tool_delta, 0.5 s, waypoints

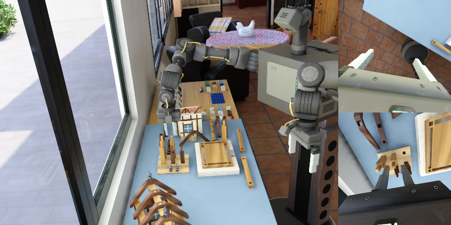R -67 804 1481, 1 100 0, 100 -1 -5, 34. L 380 643 924, 0 100 1, -21 -1 98, 110. Base. Camera 978, -4 42 91, 100 10 0

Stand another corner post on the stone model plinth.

R503499500500500500500 L502503500500500500500 B500500499
